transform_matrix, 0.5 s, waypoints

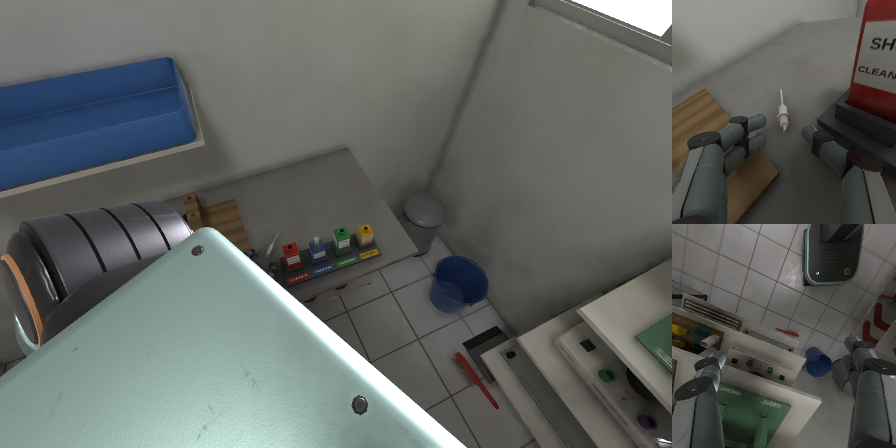R 374 -404 368, 0 0 -100, 0 100 0, 126, tips 0 -75 146, 12 74 147, -12 74 147. L 293 515 37, 78 43 -46, 31 -90 -31, 38, tips 0 28 146, 12 -27 146, -12 -27 146. Base. Head 40 55. Camera 106 46 875, 44 37 -82, 64 -77 0
right matrix: -1.000 0.000 -0.002 0.374 0.000 1.000 0.001 -0.404 0.002 0.001 -1.000 0.368; gripper: 0.126; thumb: 0.000 -0.075 0.146; index: 0.012 0.074 0.147; middle: -0.012 0.074 0.147
left matrix: 0.547 0.311 0.778 0.293 -0.099 -0.898 0.428 0.515 0.832 -0.311 -0.460 0.037; gripper: 0.038; thumb: 0.000 0.028 0.146; index: 0.012 -0.027 0.146; middle: -0.012 -0.027 0.146
base: 0.000 0.000 0.000
head: 0.696 0.961

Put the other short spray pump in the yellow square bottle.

right matrix: -1.000 0.000 -0.003 0.374 0.000 1.000 0.002 -0.404 0.003 0.002 -1.000 0.368
left matrix: 0.558 0.273 0.784 0.300 -0.132 -0.903 0.409 0.518 0.820 -0.331 -0.468 0.033; gripper: 0.034; thumb: 0.000 0.024 0.146; index: 0.012 -0.023 0.146; middle: -0.012 -0.023 0.146
head: 0.694 0.961
